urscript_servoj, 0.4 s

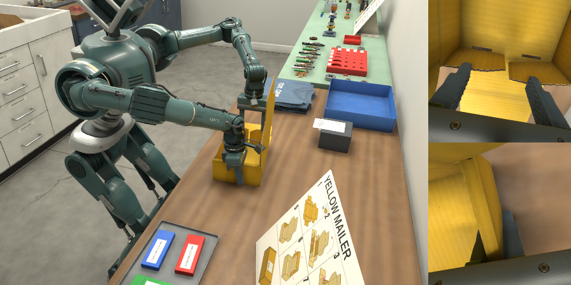R joints 103 22 -125 92 92 -56 62, 511 -108 18, 17 1 -99, 10 -100 1, 8. L joints 103 32 -111 95 99 -75 -28, 483 136 86, 2 0 -100, -100 -3 -2, 68. Torso joints 317. Base. Camera 737 -983 746, -29 79 -54, 94 34 0
servoj([1.8016, 0.3926, -2.1834, 1.6089, 1.6142, -0.9753, 1.0877]) # right
rq_move(236) # right
servoj([1.7920, 0.5657, -1.9299, 1.6647, 1.7264, -1.3058, -0.4971]) # left
rq_move(98) # left
set_torso([0.317])
set_base([0.000, 0.000, 0.0000])

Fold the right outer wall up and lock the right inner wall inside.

servoj([1.7844, 0.4326, -2.2150, 1.7694, 1.1559, -0.8932, 1.4553]) # right
rq_move(240) # right
servoj([1.7751, 0.5568, -1.9368, 1.6458, 1.7332, -1.3045, -0.5085]) # left
set_torso([0.316])
set_base([0.000, 0.000, 0.0002])
